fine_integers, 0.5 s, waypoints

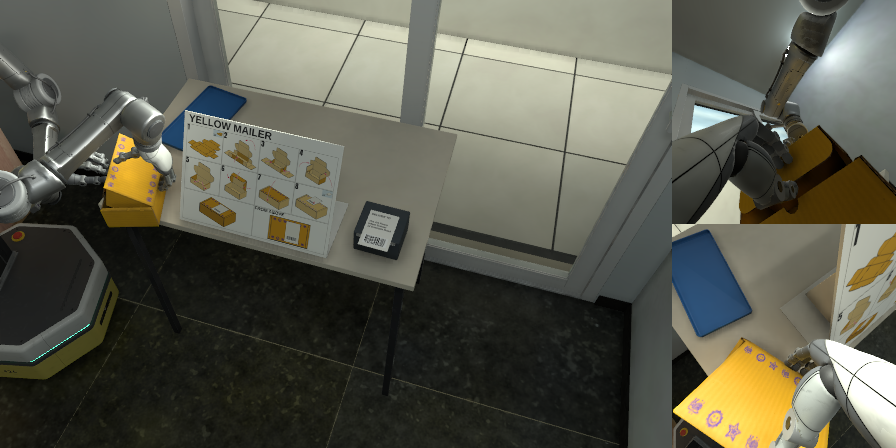R 623 -23 907, -73 7 -68, 68 11 -72, 104, tips 8 -15 130, 25 117 132, 7 118 133, -11 118 128. L 521 -36 895, 95 8 -29, -29 -2 -96, 26, tips 15 -30 135, 25 -71 135, 7 -73 136, -11 -71 131. Base. Camera 1226 -1086 2090, -5 61 -79, 100 7 -1
62330,-2286,90687,-16339,-17684,6404,10370,824,-1479,13029,2479,11728,13221,657,11794,13262,-1108,11805,12817,52052,-3605,89534,-14642,13512,-10044,2568,1514,-2999,13454,2500,-7101,13545,682,-7273,13573,-1110,-7137,13119,0,0,0

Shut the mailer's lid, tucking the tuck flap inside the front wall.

62256,-2287,90659,-16316,-17645,6449,10370,784,-1484,13021,2532,11659,13304,647,11304,13361,-1113,11790,12823,52460,-3595,89404,-15627,14494,-9254,2366,1538,-3007,13456,2475,-7138,13593,678,-6983,13474,-1108,-7199,13114,-5,-2,0
